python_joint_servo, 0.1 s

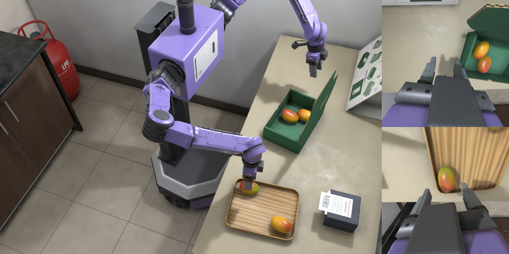R joints 129 55 36 102 -50 -79 36, 499 -329 895, -1 1 -100, 32 -95 -1, 76. L joints 146 35 22 106 -41 -58 48, 532 265 960, 19 -1 -98, -5 -100 0, 45. Torso joints 721. Base. Camera 786 -1059 2251, -36 49 -79, 86 51 -7
right.servo_j([2.250, 0.965, 0.622, 1.784, -0.864, -1.372, 0.634])
right.gripper.move(0.076)
left.servo_j([2.549, 0.616, 0.377, 1.855, -0.723, -1.005, 0.845])
left.gripper.move(0.045)
torso.move(0.721)
base.move(0.000, 0.000, 0.000)

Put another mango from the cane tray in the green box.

right.servo_j([2.248, 0.968, 0.616, 1.786, -0.878, -1.367, 0.635])
left.servo_j([2.549, 0.616, 0.377, 1.856, -0.724, -1.004, 0.845])
